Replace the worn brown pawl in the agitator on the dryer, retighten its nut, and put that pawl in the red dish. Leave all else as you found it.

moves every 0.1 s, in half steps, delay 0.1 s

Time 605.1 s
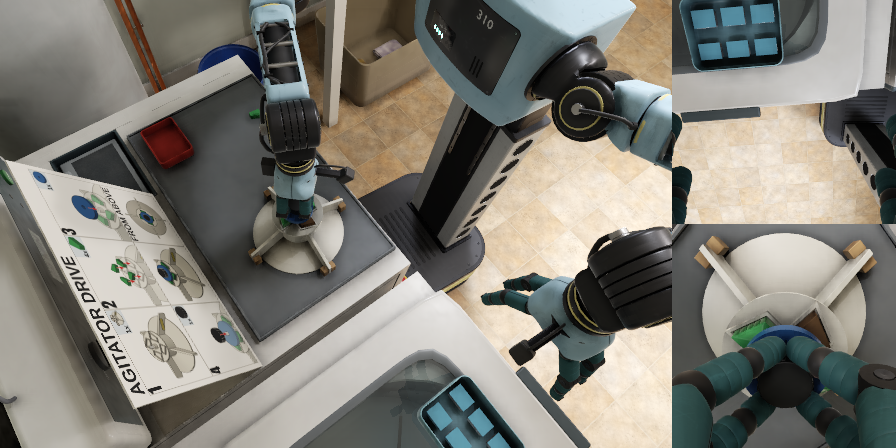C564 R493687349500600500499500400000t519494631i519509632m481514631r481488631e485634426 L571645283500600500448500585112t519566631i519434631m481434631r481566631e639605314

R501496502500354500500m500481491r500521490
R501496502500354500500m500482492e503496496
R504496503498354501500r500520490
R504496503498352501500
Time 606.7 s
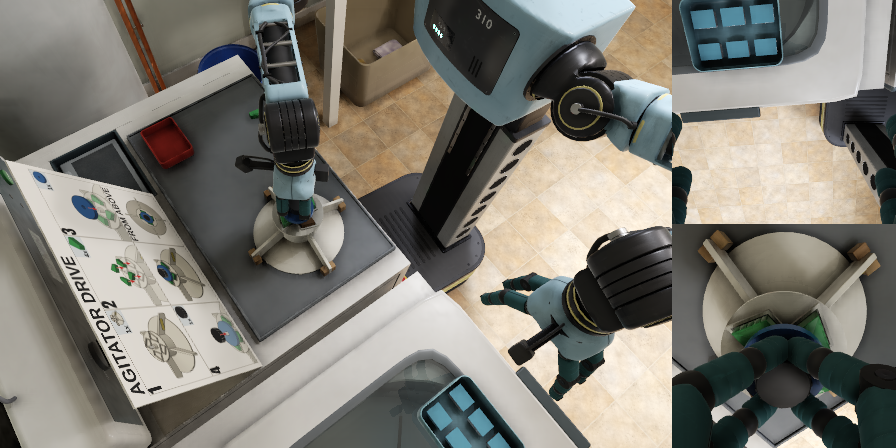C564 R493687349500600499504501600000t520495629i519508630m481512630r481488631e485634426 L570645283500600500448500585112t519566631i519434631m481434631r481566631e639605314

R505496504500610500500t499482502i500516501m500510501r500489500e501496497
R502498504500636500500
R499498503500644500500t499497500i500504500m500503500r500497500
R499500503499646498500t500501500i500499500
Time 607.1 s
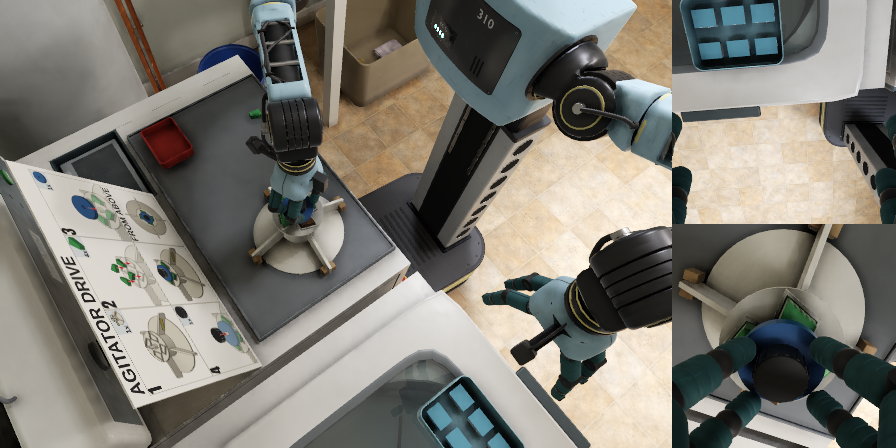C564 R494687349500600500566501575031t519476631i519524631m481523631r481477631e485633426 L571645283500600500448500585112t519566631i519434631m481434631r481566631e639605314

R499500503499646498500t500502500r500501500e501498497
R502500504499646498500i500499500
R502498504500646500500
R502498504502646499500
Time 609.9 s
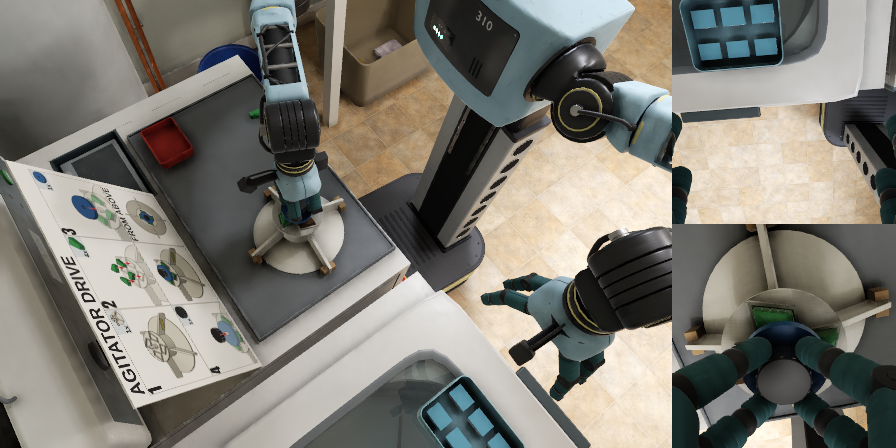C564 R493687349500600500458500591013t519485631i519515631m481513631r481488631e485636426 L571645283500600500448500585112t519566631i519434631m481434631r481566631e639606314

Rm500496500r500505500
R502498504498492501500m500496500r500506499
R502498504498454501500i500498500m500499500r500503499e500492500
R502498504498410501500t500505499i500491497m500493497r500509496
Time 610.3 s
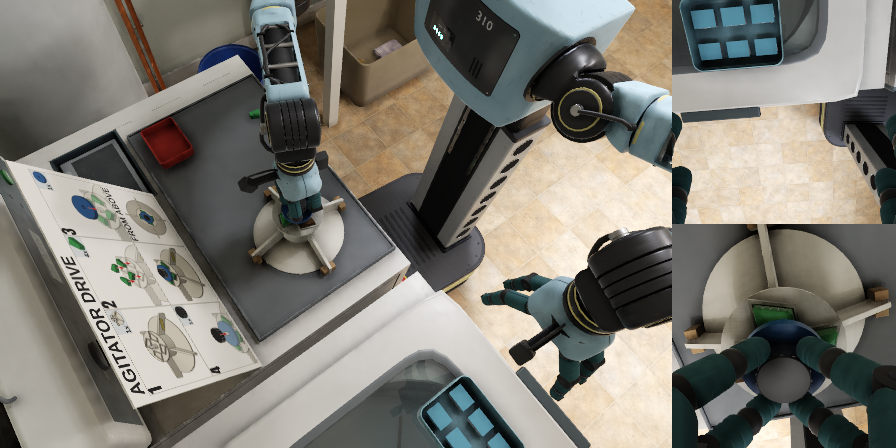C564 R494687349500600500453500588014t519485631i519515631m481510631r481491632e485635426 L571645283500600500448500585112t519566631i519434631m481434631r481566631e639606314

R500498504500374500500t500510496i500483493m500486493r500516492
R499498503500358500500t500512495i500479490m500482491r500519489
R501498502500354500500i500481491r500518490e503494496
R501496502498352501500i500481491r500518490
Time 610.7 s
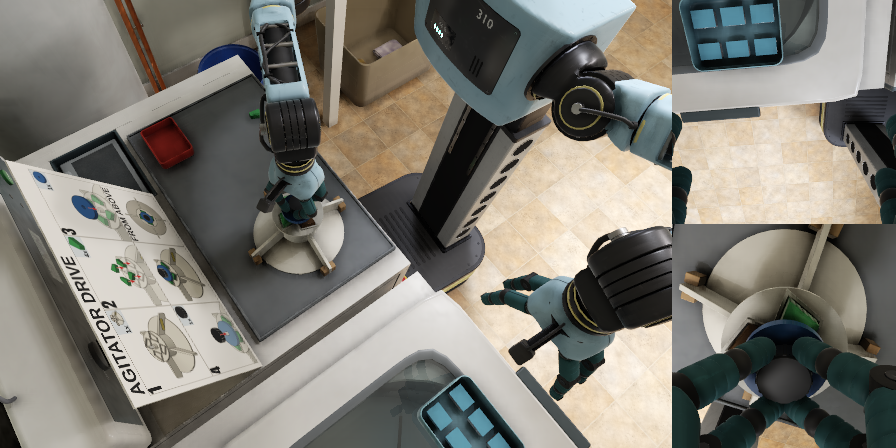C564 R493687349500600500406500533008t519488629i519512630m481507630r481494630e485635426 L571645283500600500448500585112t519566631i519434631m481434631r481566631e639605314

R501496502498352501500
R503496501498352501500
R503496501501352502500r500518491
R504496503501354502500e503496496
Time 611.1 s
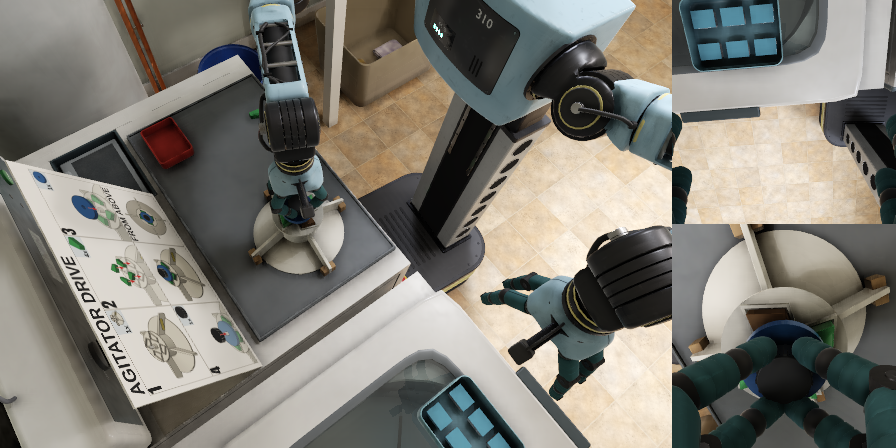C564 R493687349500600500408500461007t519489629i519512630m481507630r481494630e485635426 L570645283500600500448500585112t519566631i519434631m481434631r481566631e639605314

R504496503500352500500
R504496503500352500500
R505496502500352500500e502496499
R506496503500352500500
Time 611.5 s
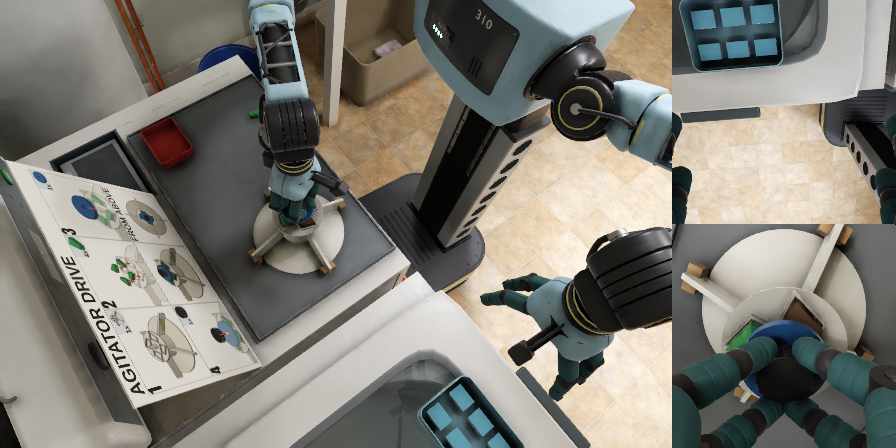C564 R493687349500600500477500403007t519489629i519512630m481507630r481494630e485634426 L570645283500600500448500585112t519566631i519434631m481434631r481566631e639606314

R506496503500354500500
R505496504500352500500
R505496504500352500500e501494497
R505496506500352500500
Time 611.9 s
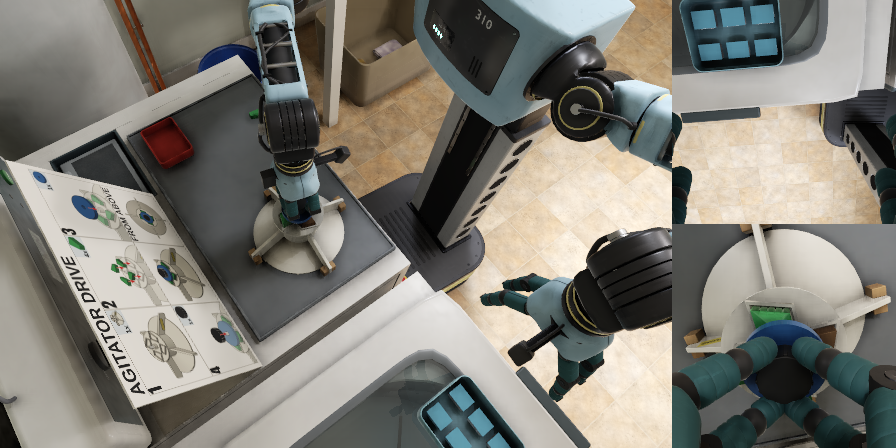C564 R493687349500600500557500418007t519489629i519512630m481507630r481494630e485634426 L570645283500600500448500585112t519566631i519434631m481434631r481566631e639605314

R505496506500354500500
R505496506500354500500
R504496507500352500500 L503498505
R504496507501352502500e503496496
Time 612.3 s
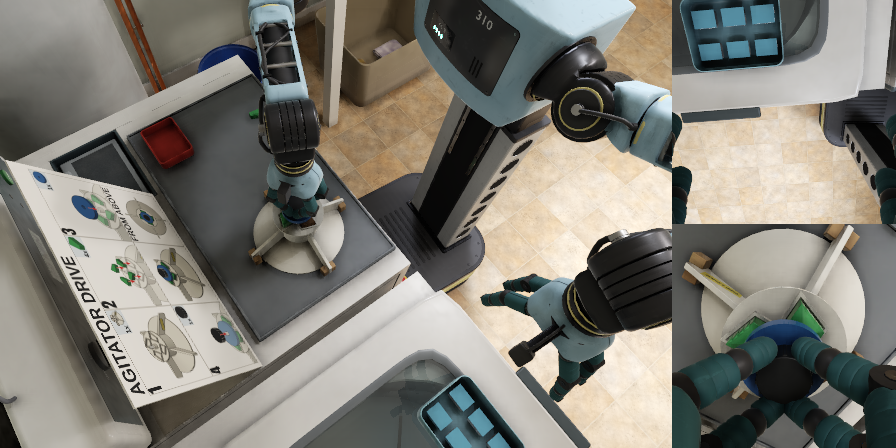C564 R493687349500600500599500487007t519489629i519512630m481506630r481494631e485634426 L571645283500600500448500585112t519566631i519434631m481434631r481566631e639605314

R504496507501352502500e503494496
R503496505499352503500e503494496
R501496506500352500500
R501496506500354500500
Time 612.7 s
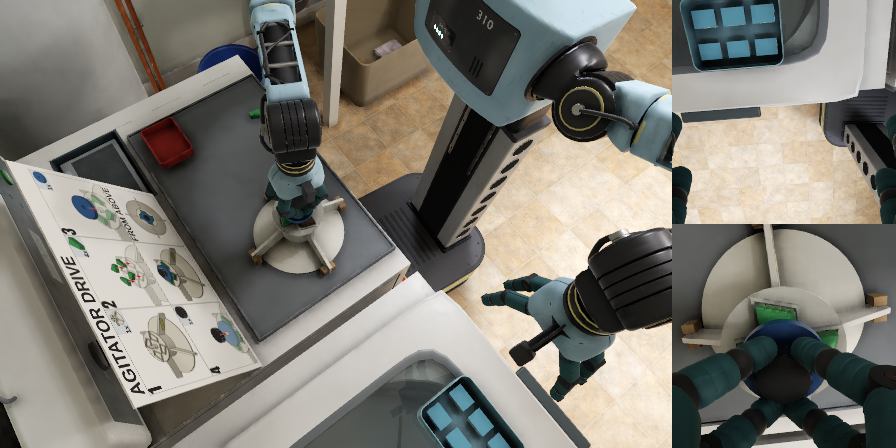C564 R494687349500600500582500557007t520489629i519512630m481506630r481494631e485633426 L571645283500600500448500585112t519566631i519434631m481434631r481566631e639605314

R501496506500354500500e501498497
R500496504498362501500t499507498i500486494m500489495r500514493
R500496504498402501500t500502499i500495498m500496498r500505498
R500496504499458503500t500499500i500501500m500501500r500499500
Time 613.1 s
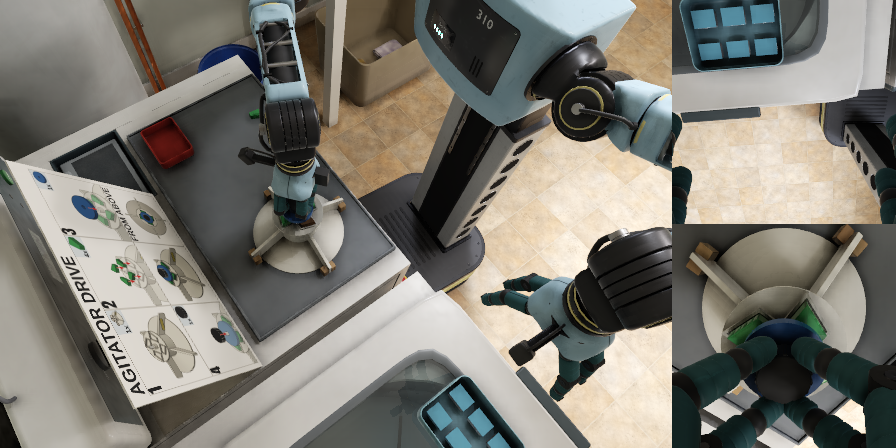C564 R494687349501600500516500599007t520488630i519512631m481506630r481494631e485633426 L571645283500600500448500585112t519566631i519434631m481434631r481566631e639605314

R500496504501530502500t500497500i500503500m500503500r500497500
R499498503500588500500t500495500i500504500m500505500r500496500
R499498503499626498500t499490500i500509499m500515500r500485499e501498497
R499498503499642498500t499489500i500510499m500516500r500483499
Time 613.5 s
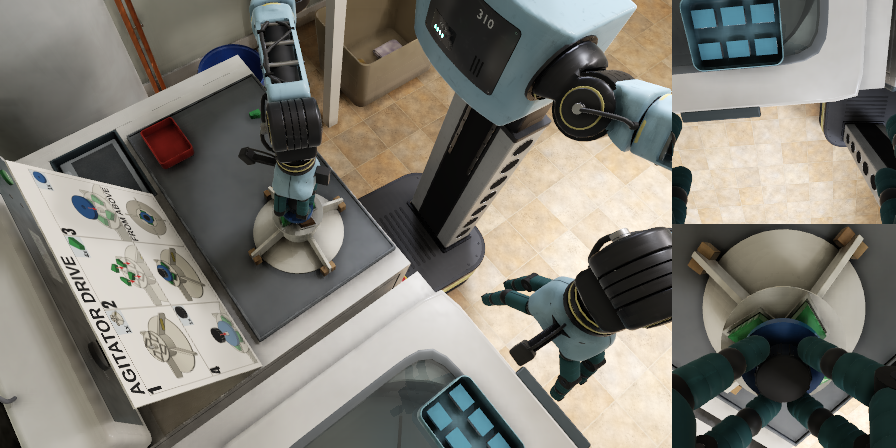C564 R494686349500600500531500595017t520483630i519516631m481511630r481489631e485634426 L571645283500600500448500585112t519566631i519434631m481434631r481566631e639605314

R502500504500646500500t499496501i500505500m500511500
R502500504500646500500i500501501m500503501r500496500
R504500503500646500500r500501501e502498495
R502498504499646498500
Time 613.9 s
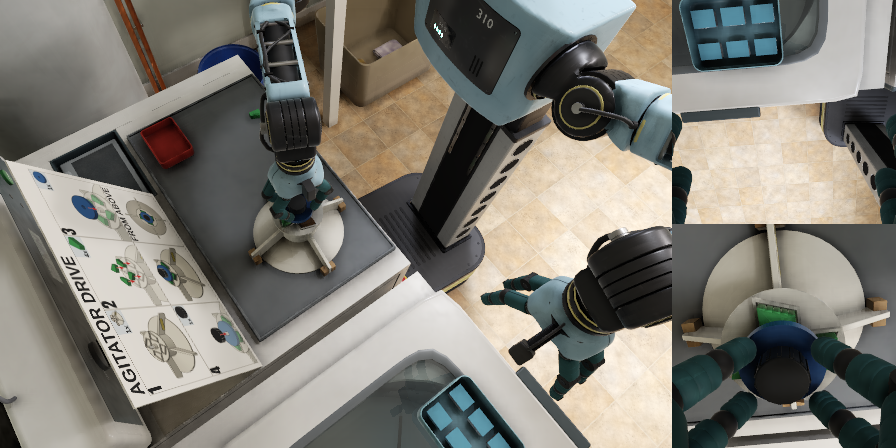C564 R493686349500600500591501541029t519477631i519523631m481523631r481476630e485634426 L571645283500600500448500585112t519566631i519434631m481434631r481566631e639605314

R502498504499646498500
R500498504499646498500r500501500
R500500504499646498500e501502497
R499500503499646498500
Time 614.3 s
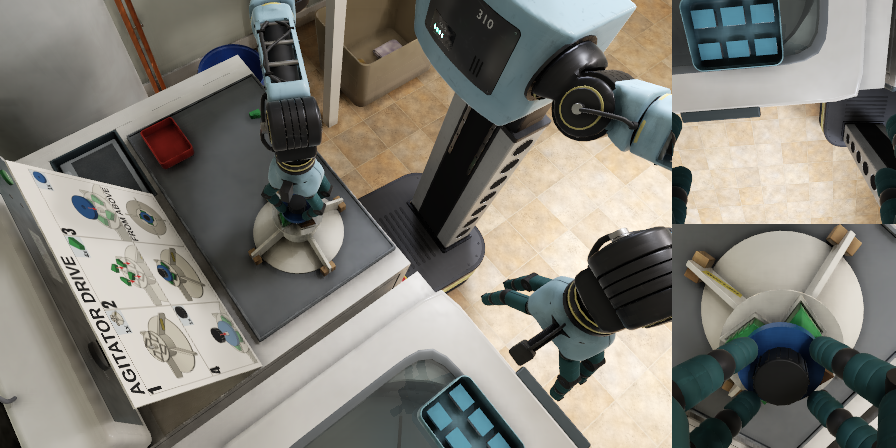C564 R494686349500600499592500461028t519478631i519522631m481522631r481477631e485634426 L571645283500600500448500585112t519566631i519434631m481434631r481566631e639606314

R501500502500646500500
R501498502500646500500e503496494
R502498504499646498500
R500498504499646498500
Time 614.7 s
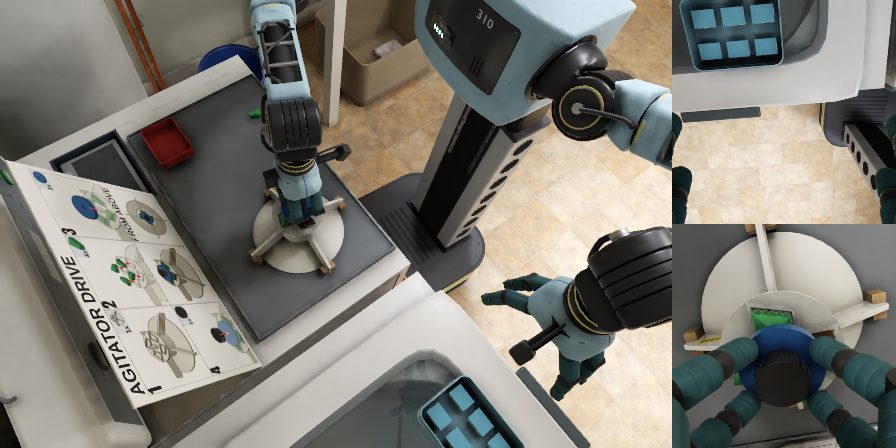C564 R493686349499600500523500403028t519478631i519522631m481522631r481477631e485634426 L571645283500600500448500585112t519566631i519434631m481434631r481566631e639605314

R500500504499646498500
R500500504499646498500e501502497
R502500504500646500500
R502498504500648500500
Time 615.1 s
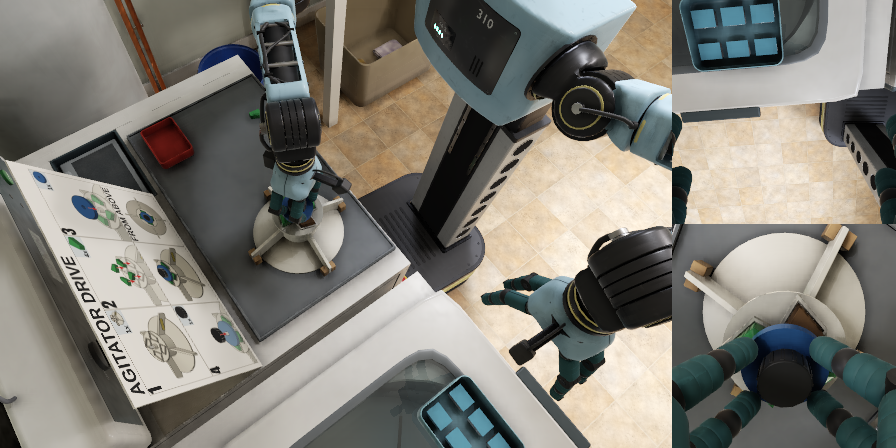C564 R493686349500600500444500417028t519478631i519522631m481522631r481477631e485634426 L571645283500600500448500585112t519566631i519434631m481434631r481566631e639606314

R502498504500646500500e502500499
R501500502499646498500
R499500503499646498500
R499500503500646500500t500505500i500495500m500495500r500505500e502500499
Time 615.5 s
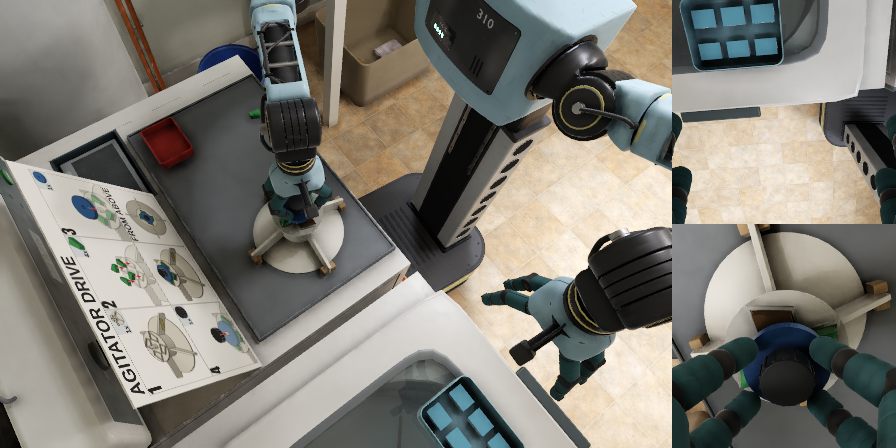C564 R493686349500600500401500486028t519478631i519522631m481522631r481477631e485635426 L571645283500600500448500585112t519566631i519434631m481434631r481566631e639605314

R500498504500646500500
R502498504500646500500t500505500i500494500m500495500r500505500
R502498504500646500500t500505500i500494500m500495500r500505500
R502500504500640500500t500505500i500495500m500495500r500505500e502502499
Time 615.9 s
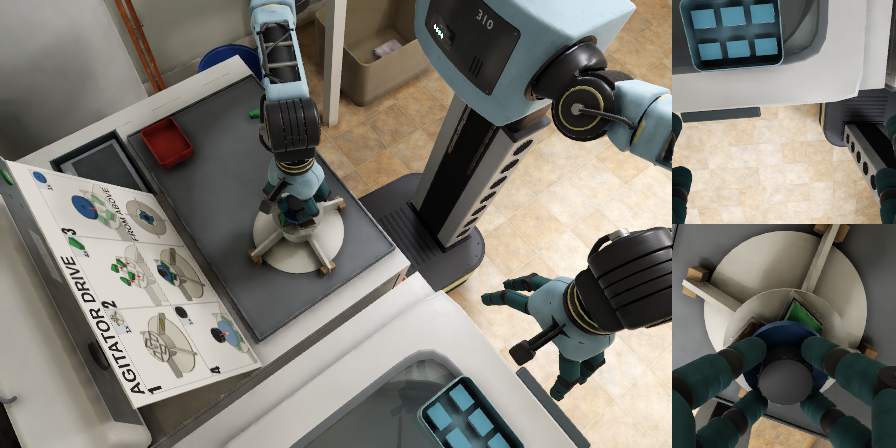C564 R493686349500600500423500564016t519484631i519516631m481517631r481483631e485635426 L571645283500600500448500585112t519566631i519434631m481434631r481566631e639606314

R502500504500600500500t500505500i500499500m500495500r500505500
R502500504500556500500t500505500m500495500r500505500
Rt500499500m500494500r500505500
Rt500499500m500494500r500505500
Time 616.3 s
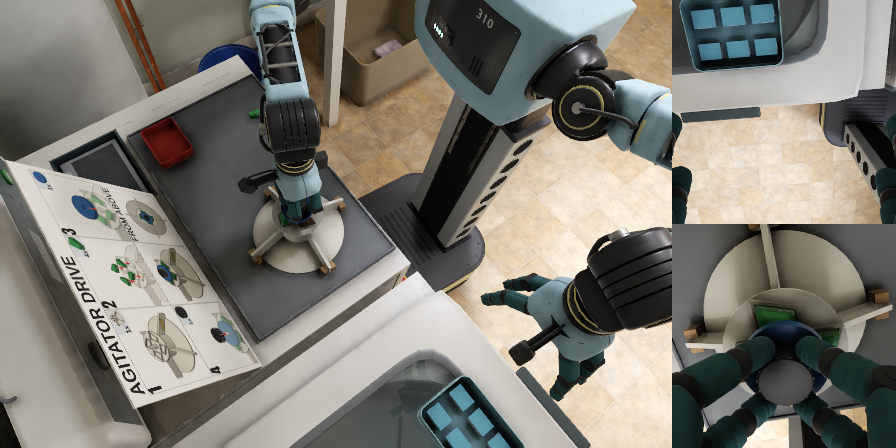C564 R493687349500600500457500590011t519488631i519515631m481513632r481488631e485635426 L571645283500600500448500585112t519566631i519434631m481434631r481566631e639605314

Rm500493500r500505500
R502498504t500502499i500498499m500497498r500502499
R502498504500474500500t500507498i500491497m500490495r500508496
R502498504498430501500t500511495i500484493m500483491r500515492
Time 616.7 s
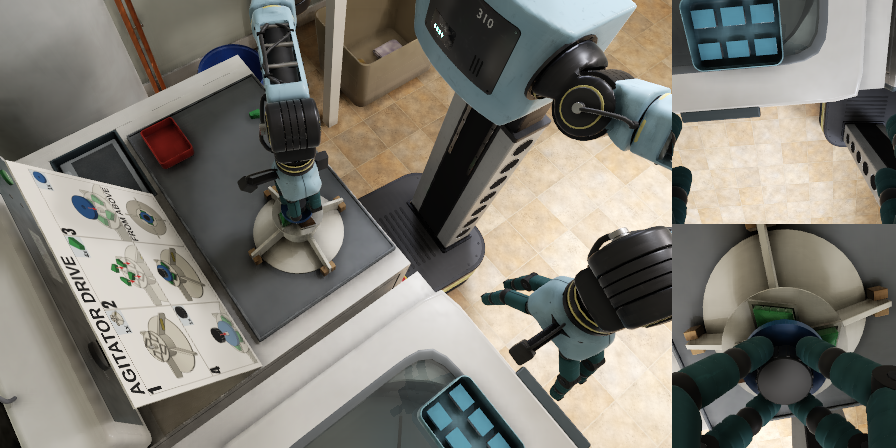C564 R493687349500600500456500590010t519487631i519514631m481509632r481491631e485635426 L571645283500600500448500585112t519566631i519434631m481434631r481566631e639605314

R502498504498388501500t500513494i500480491m500480489r500519490
R502496504498364501500e500494500
R501496502500356500500
R501496502500354500500m500483491
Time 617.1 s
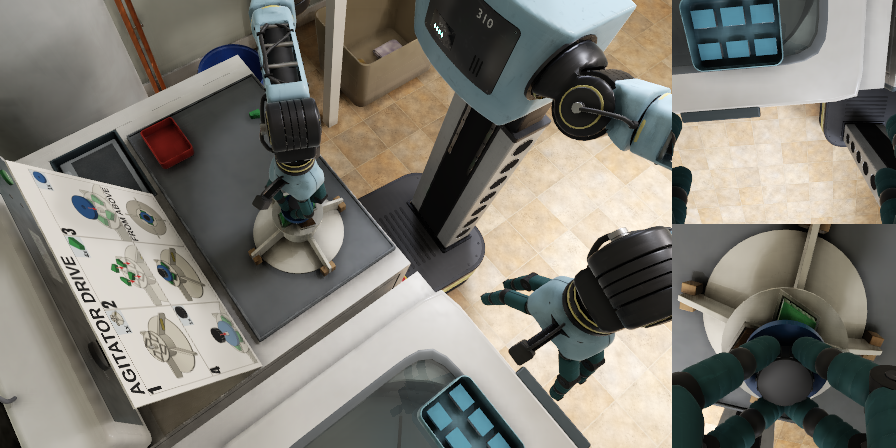C564 R493687349500600500414500551006t520490630i519512630m481506630r481494630e485635426 L571645283500600500448500585112t519566631i519434631m481434631r481566631e639605314

R501496502500354500500
R502496504498352501500
R504496503498352501500e501494497 Le496500500
R504496503500352500500
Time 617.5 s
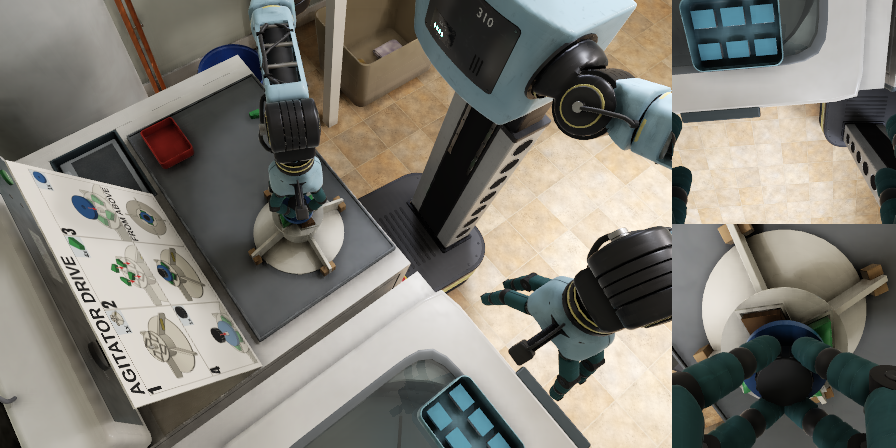C564 R493687349500600500404500471005t520491630i519512630m481506630r481494630e485635426 L571645283500600500448500585112t519566631i519434631m481434631r481566631e639605314

R504494503500354500500
R504494503500354500500
R504496503500352500500e503496496
R504496503500352500500
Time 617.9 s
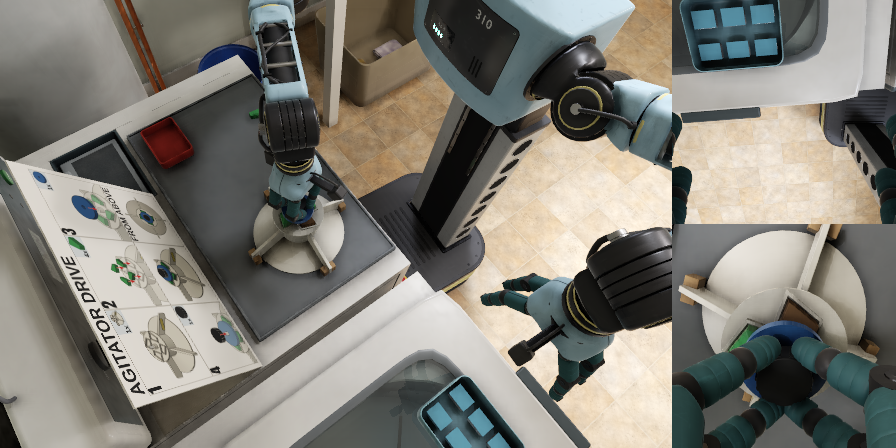C564 R493687349500600500457500410005t520491630i519512630m481506630r481494630e485634426 L571645283500600500448500585112t519566631i519434631m481434631r481566631e639605314

R504496503501352502500
R505496504500352500500
R505496504500352500500e501494497
R505496504500352500500
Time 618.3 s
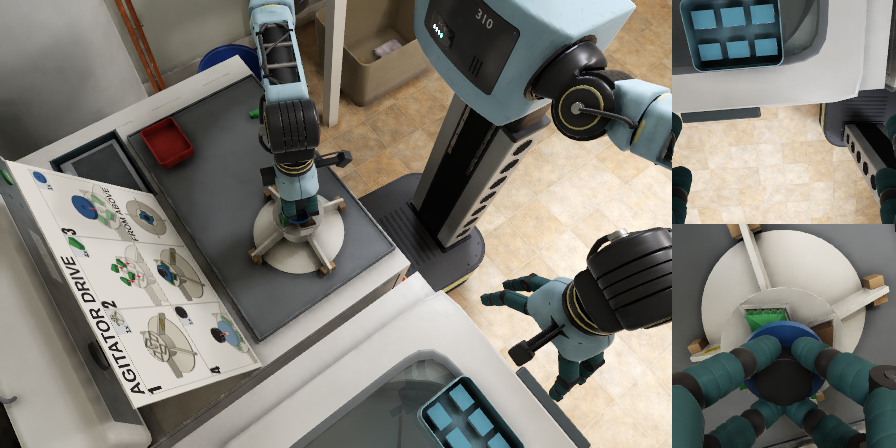C564 R493687349500600500538500408005t520491629i519512630m481506630r481494630e485634426 L571645283500600500448500585112t519566631i519434631m481434631r481566631e639605315

R505496504498352501500
R504496507498354501500
R504496507501354502500
R504496507501354502500e503496496
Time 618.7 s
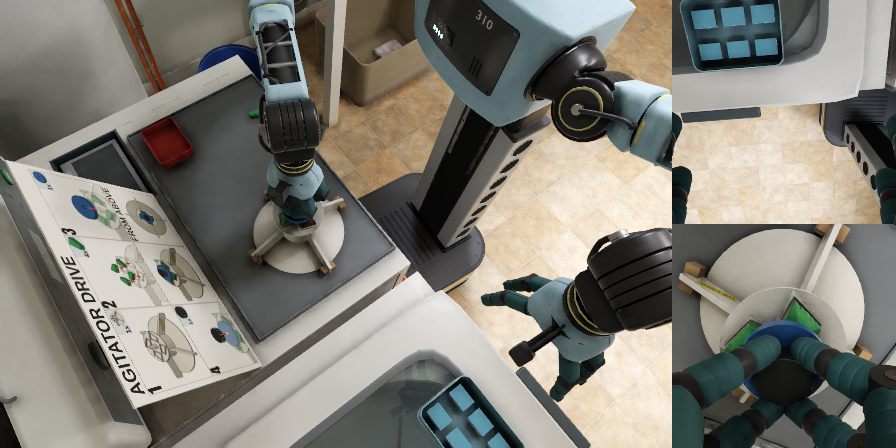C564 R493687349500600499597500477005t520491630i519512630m481506630r481494630e485634426 L571645283500600500448500585112t519566631i519434631m481434631r481566631e639605315

R503496505501352502500e503494496
R503496505500352500500
R501496506500352500500
R500496504498352501500
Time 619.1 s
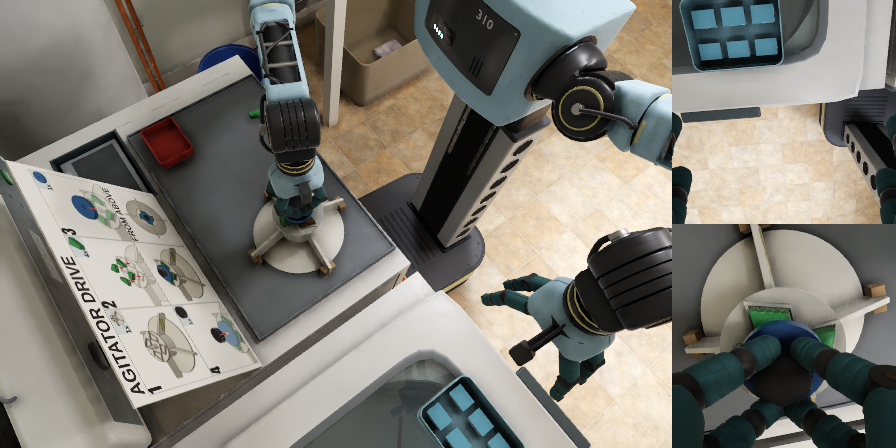C564 R494687349500600500588500548004t520491630i519511630m481506630r481494630e485633426 L571645283500600500448500585112t519566631i519434631m481434631r481566631e639605314

R500496504498352501500e499496498
R500496504498354501500
R500496504499380503500t499508497i500485493m500486493r500513493
Rt499500499i500495497m500498497r500502497
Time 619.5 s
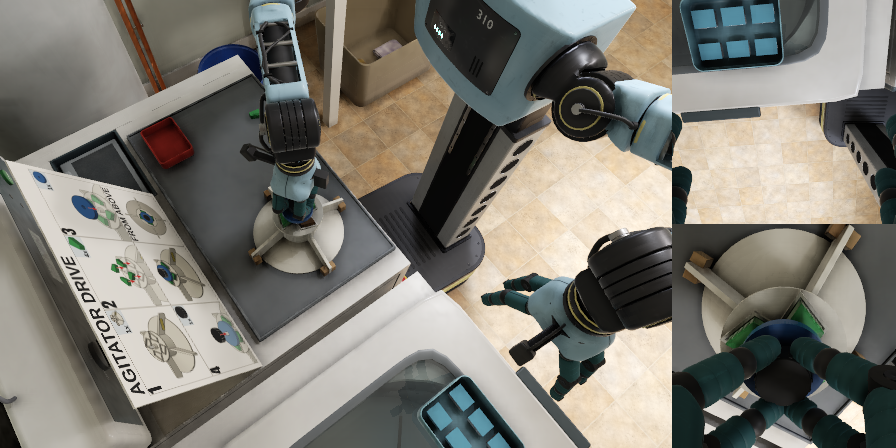C564 R493687349500600500524500597004t520491630i519512630m481506630r481494630e485634426 L571645283500600500448500585112t519566631i519434631m481434631r481566631e639605314

R502496504500494500500t499491501i500506500m500511501r500489501
R502496504500562500500t499488501i500510501m500516501r500485501
R501496502499612498500t499488502i500511501m500517502r500484502e500496496
R501498502500636500500t499493501m500510501r500490501
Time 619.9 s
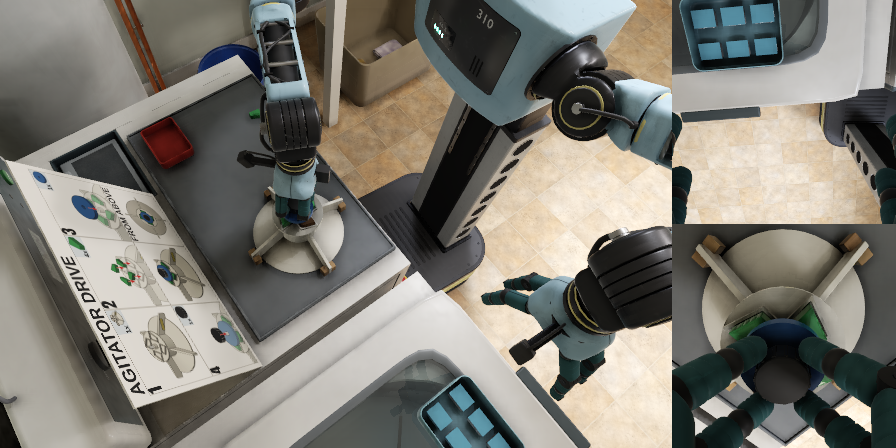C564 R494686349500600500532500595024t519479631i519520631m481519631r481481631e485634426 L571645283500600500448500585112t519566631i519434631m481434631r481566631e639605314

R499498503500644500500t499498500i500503500m500503500r500497500
R500498504500646500500t500501500
R500500504500646500500i500499500e501500497
R502500504499646498500t500501500
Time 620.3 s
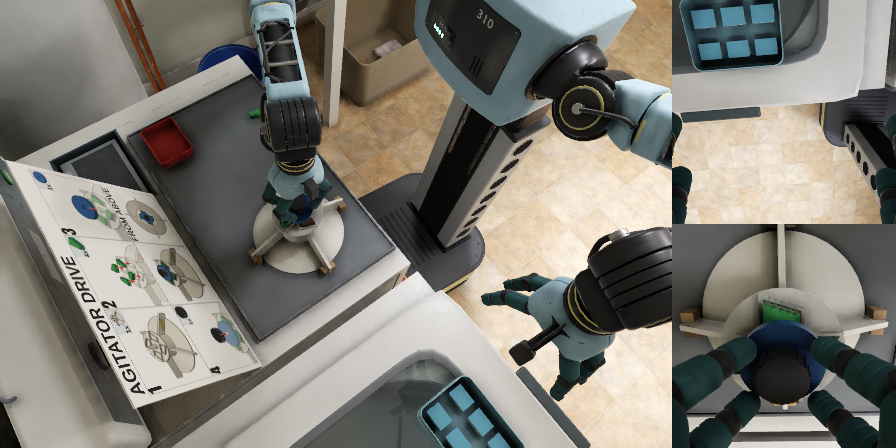C564 R493686349500600500586500550029t519477631i519523631m481522631r481477631e485633426 L571645283500600500448500585112t519566631i519434631m481434631r481566631e639605314

R502500504499646498500
R502498504499646498500
R502498504500646500500e501496497
R502498504500646500500
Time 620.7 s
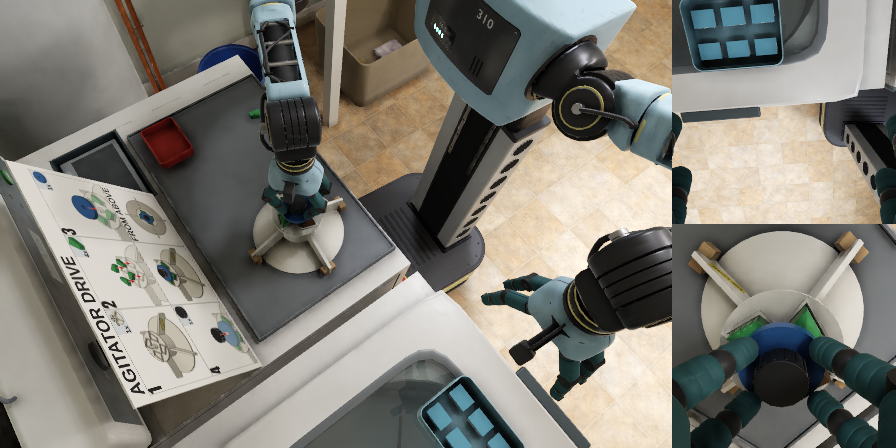C564 R494686349500600500592500461028t519478631i519522631m481522631r481477631e485634426 L571645283500600500448500585112t519566631i519434631m481434631r481566631e639605314

R501498502500646500500
R499498503499646498500
R499500503499646498500e501500497
R500500504499646498500
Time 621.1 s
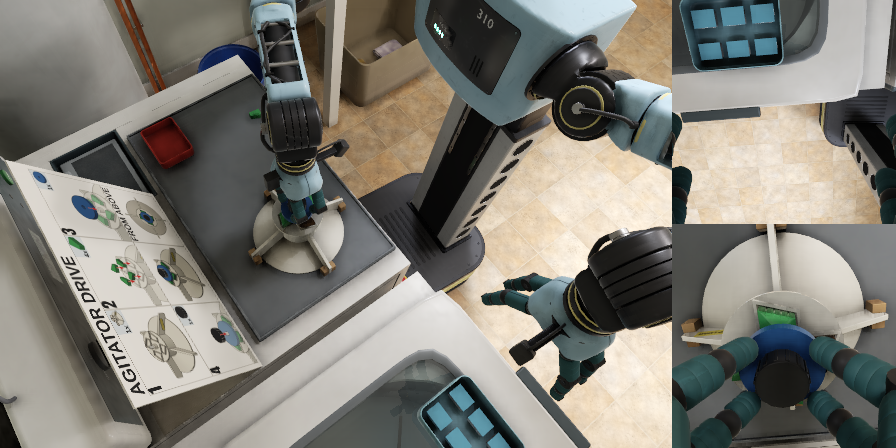C564 R494686349500600500543500409028t519478631i519522631m481522631r481477631e485634426 L571645283500600500448500585112t519566631i519434631m481434631r481566631e639605314

R500500504500646500500
R502498504500646500500
R502498504500648500500e502502499
R502498504499648498500
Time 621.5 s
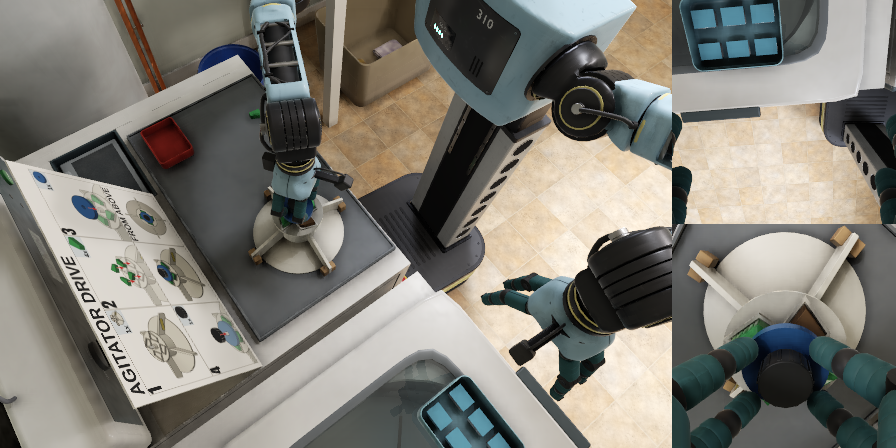C564 R494686349500600500452500412028t519478631i519522631m481522631r481477631e485634425 L571645283500600500448500585112t519566631i519434631m481434631r481566631e639605314

R500498504497646499500
R500498504498646501500e500502500
R500500504500646500500
R501500502500646500500e503496496
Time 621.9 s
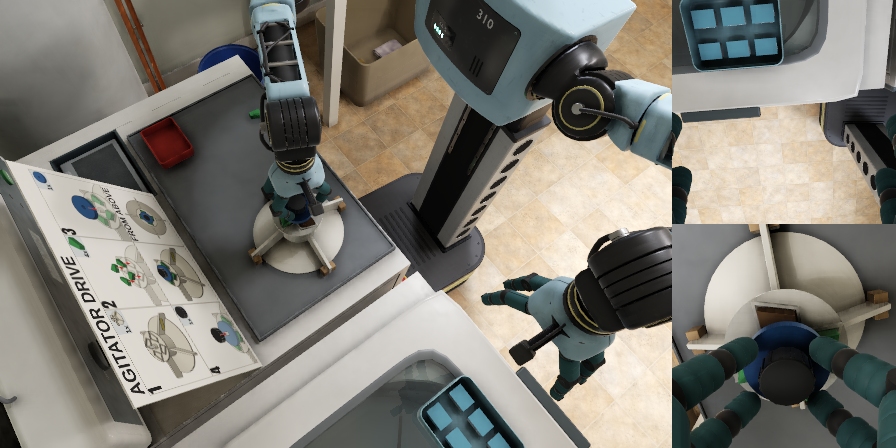C564 R493686349500600500406500466028t519478631i519522631m481522631r481477631e485634426 L571645283500600500448500585112t519566631i519434631m481434631r481566631e639605314

R501500502499646498500t500505500i500495500m500495500r500505500
R501498502500646500500
R502498504500646500500t500505500i500495500m500495500
R502498504500646500500t500506500i500495500m500495500r500505500e503502496
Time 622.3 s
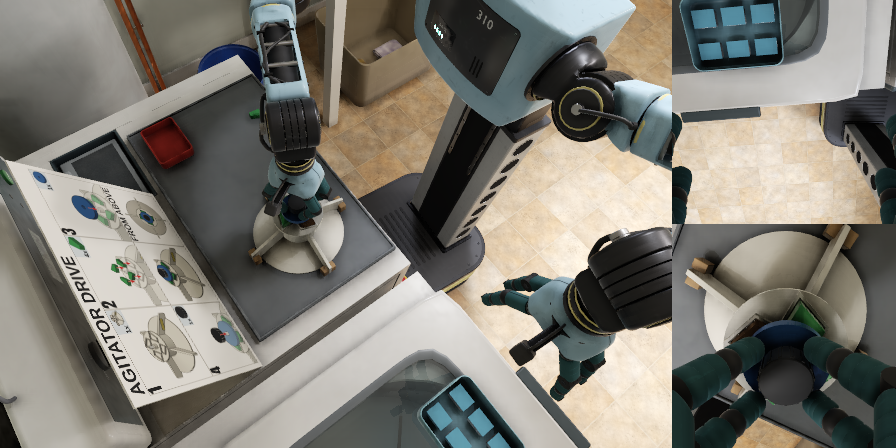C564 R493686349500600500412500547020t519482631i519518631m481519631r481481631e485634426 L571645283500600500448500585112t519566631i519434631m481434631r481566631e639605314

R502498504500622500500t500505500i500495500m500495500
R500498504500578500500t500506500i500501500m500495500r500504500
Rt500501500i500501500m500495500r500505500
Rm500495500
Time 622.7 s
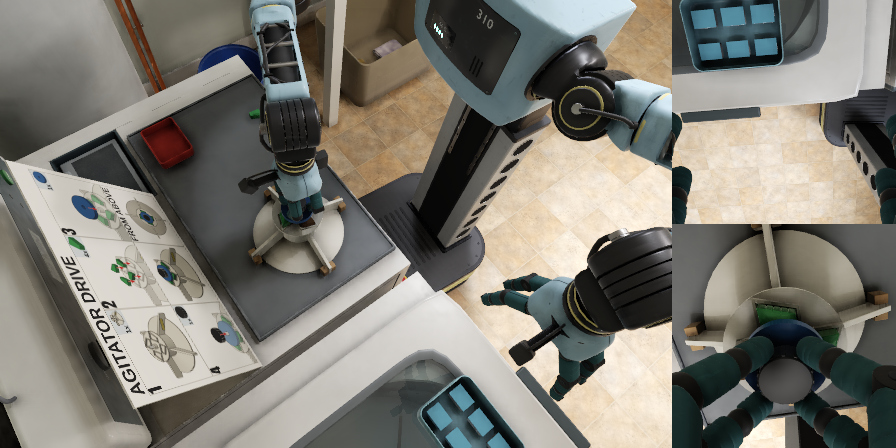C564 R493686349500600500456500590013t519487632i519516631m481513631r481486631e485635426 L571645283500600500448500585112t519566631i519434631m481434631r481566631e639605314

Rm500495500r500505500
Rm500494500r500505500
R502500504498492501500m500494500r500505500
R501500502498454501500t500505498i500496499m500495498r500504498
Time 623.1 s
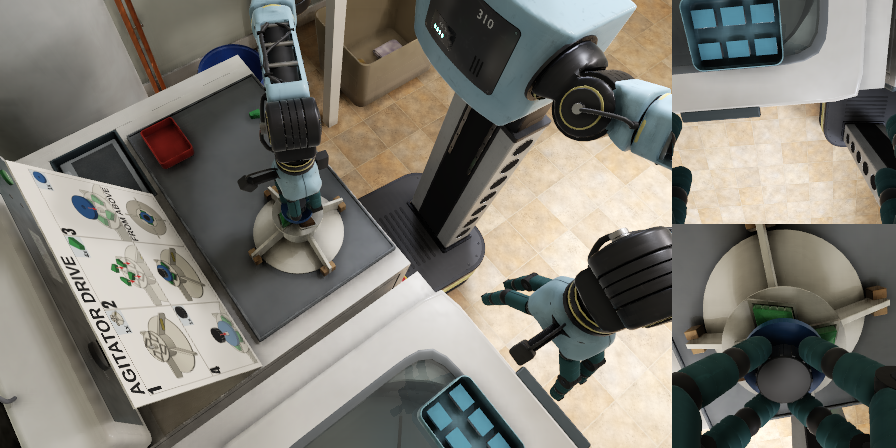C564 R493686349500600500458500591014t519485632i519516631m481509632r481490631e485635426 L571645283500600500448500585112t519566631i519434631m481434631r481566631e639605314

R501500502500408500500t500510496i500489496m500490494r500510495
R499498503500374500500t500511495i500485494m500487492r500513493e502496499
R499498503500358500500t499510496i500484494m500487493r500513494
R499496503500354500500t499510496i500483493m500486493r500513493
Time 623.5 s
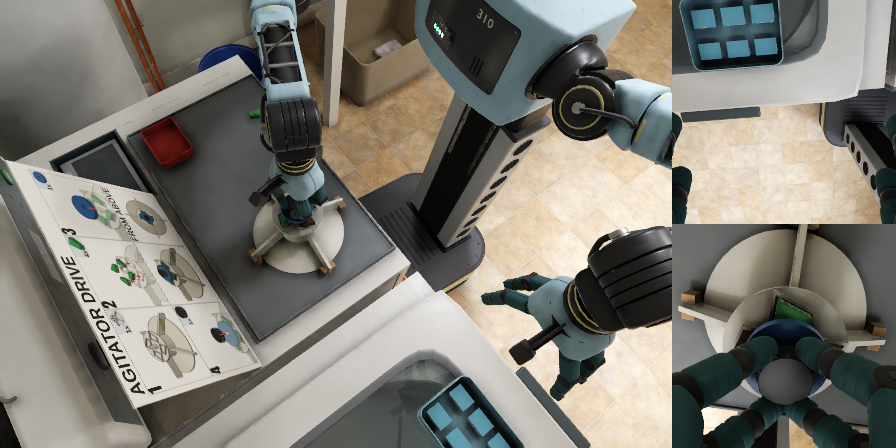C564 R493686349500600500420500560008t519489630i519514630m481506630r481493630e485635426 L571645283500600500448500585112t519566631i519434631m481434631r481566631e639605314

R502496504500352500500t499511495i500482491m500485492r500514492
R504496503500352500500i500482492r500513493e501494497
R504496503500352500500
R503496501500354500500
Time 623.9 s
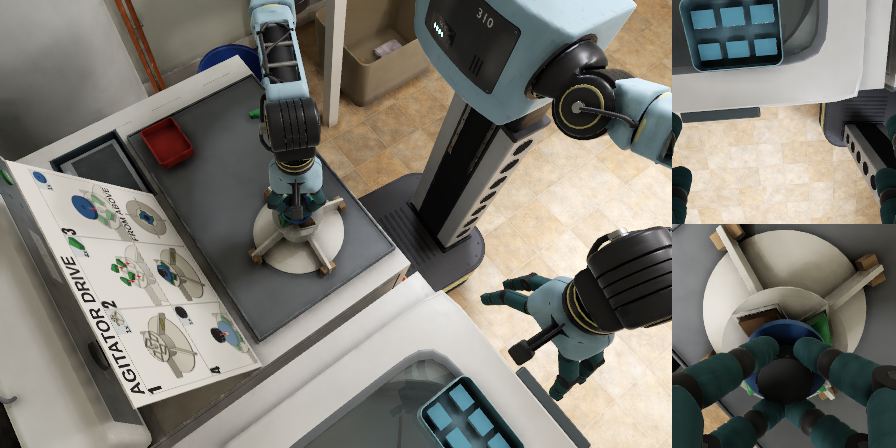C564 R493686349500600500404500471007t519490630i519513630m481504630r481495629e485634426 L571645283500600500448500585112t519566631i519434631m481434631r481566631e639605314

R503496501500354500500
R503496501500352500500e503494496
R504496503500352500500
R504496503500352500500
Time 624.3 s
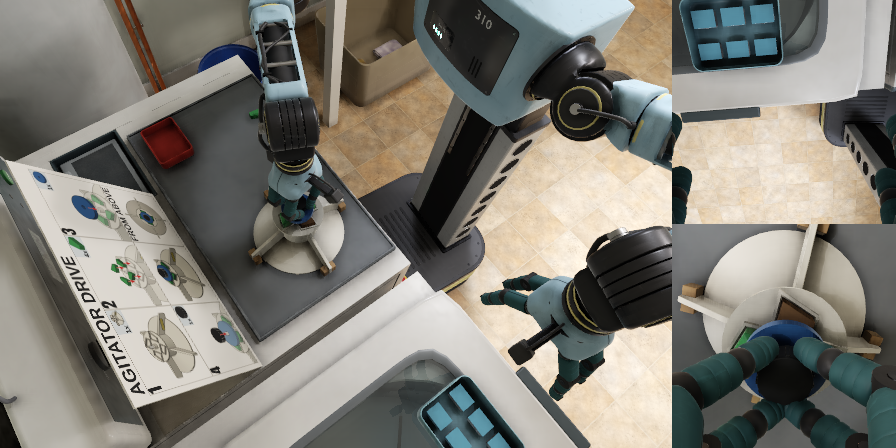C564 R493686349500600500457500410007t519490630i519513630m481504630r481495629e485634426 L570645283500600500448500585112t519566631i519434631m481434631r481566631e639605314

R505496502498352501500
R505496502498352501500t499510496m500487493e502496495
R506496503499352503500
R505496504501354502500
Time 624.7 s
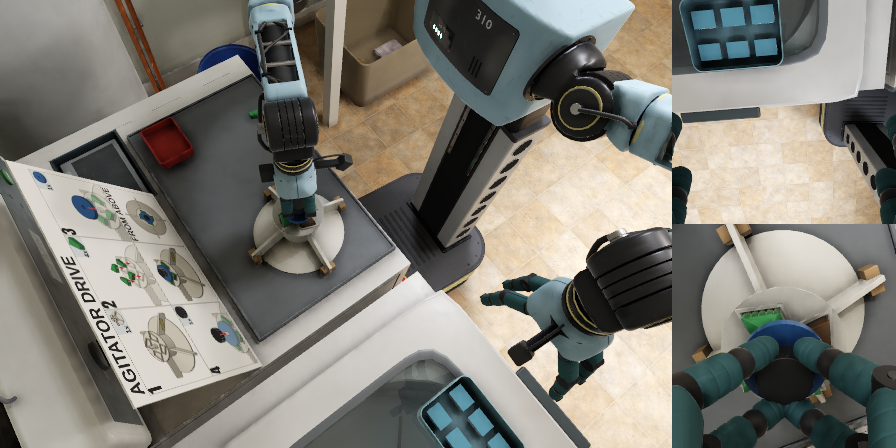C564 R493686349500600499539499408007t520490630i519513630m481504629r481495629e485634426 L570645283500600500448500585112t519566631i519434631m481434631r481566631e639605314

R505496504501354502500
R505496506501352502500e501496497
R505496506498352501500e501496497
R504496507498352501500e501494497
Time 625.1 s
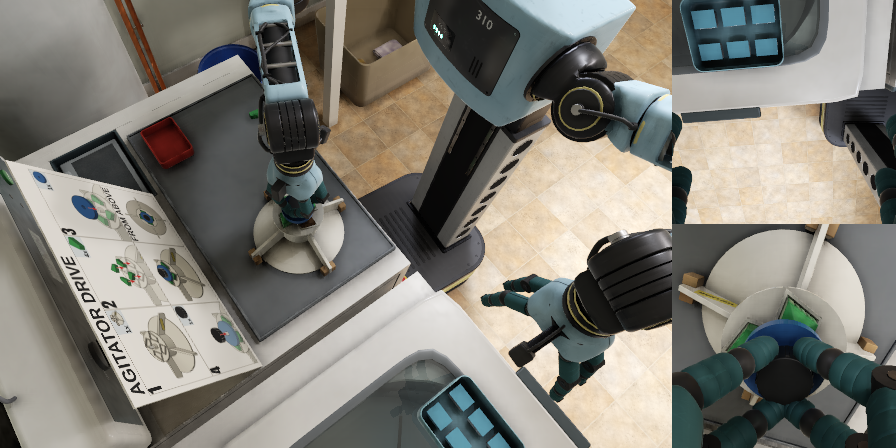C564 R493686349500600500590500457007t520489630i519513630m481504629r481495629e485634426 L571645283500600500448500585112t519566631i519434631m481434631r481566631e639605314

R504496507498352501500
R504496507499352503500i501482492m501488494r501513493
R503496505499352503500
R503496505501354502500
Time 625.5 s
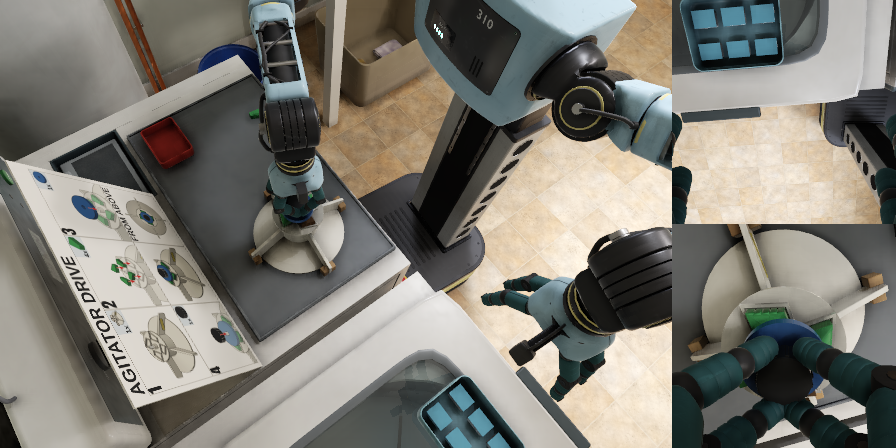C564 R493686349500600500592500538007t520489630i519513630m481504629r481495629e485633426 L571645283500600500448500585112t519566631i519434631m481434631r481566631e639605314

R501496506500354500500e501498497
R500496504500354500500
R500496504498360501500t499508497i501486494m501492496r501510495
R500496504498402501500t500503499i500495498m500497499r500504498
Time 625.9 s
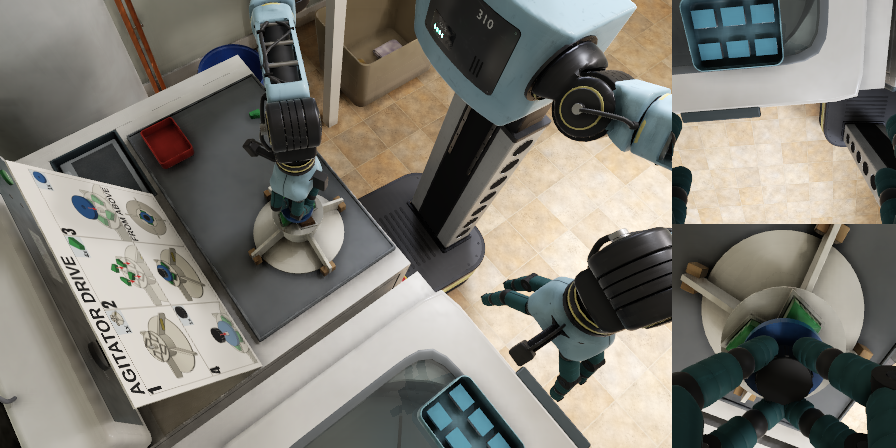C564 R494686349500600500534500594007t520489630i519513630m481504629r481495629e485633426 L571645283500600500448500585112t519566631i519434631m481434631r481566631e639605314

R500498504498458501500t500499500i500501500m500501500r500499500
R500498504500530500500t500497500i500503500m500503500r500497500e501496497
R500498504499588498500t499495500i500505500m500505500r500496500
R500498504499624498500t499490500i500511500m500517500r500486501
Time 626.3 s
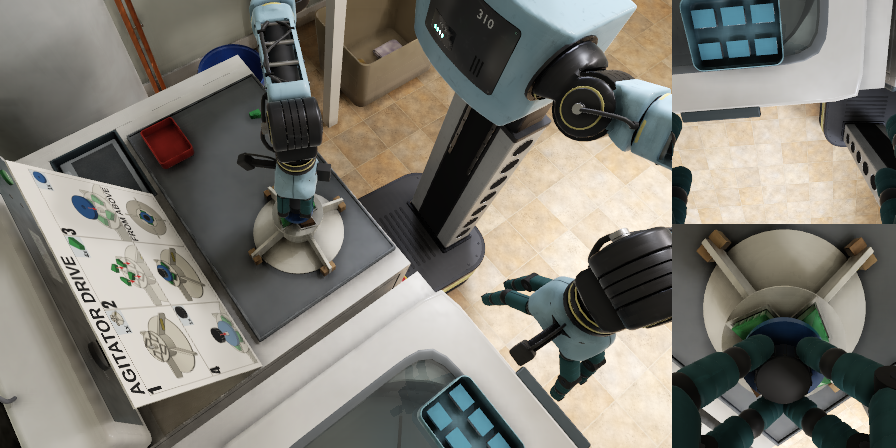C564 R494686349500600500514500599013t520486631i519515631m481506630r481493629e485634426 L571645283500600500448500585112t519566631i519434631m481434631r481566631e639605314

R499498503499640498500t499490500m500519500r500482501e502500495
R499498503500644500500t499493500i500503500m500513500r500482501
R501498502500644500500t499499500m500504500r500493500
R502498504500644500500t500502500r500500501e501498497
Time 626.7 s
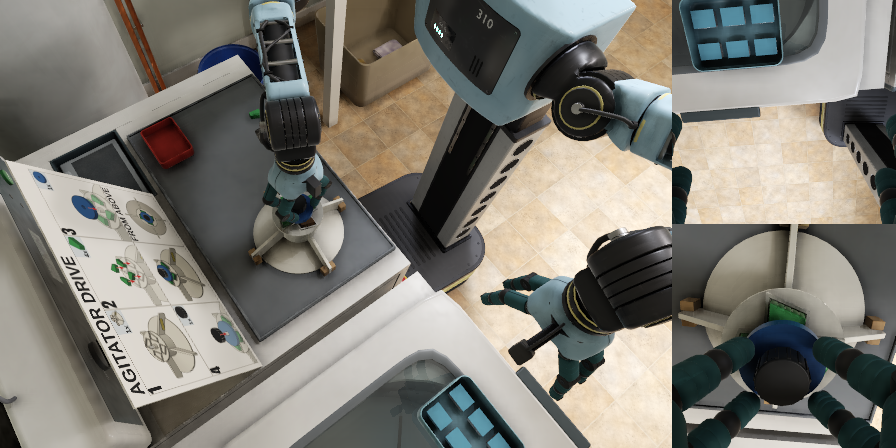C564 R493686349500600500580501561032t519476631i519524631m481523630r481475631e485633426 L571645283500600500448500585112t519566631i519434631m481434631r481566631e639605314

R502500504499644498500r500503500
R500500504499644498500
R500500504499642498500r500502500e501500497
R500500504499642498500
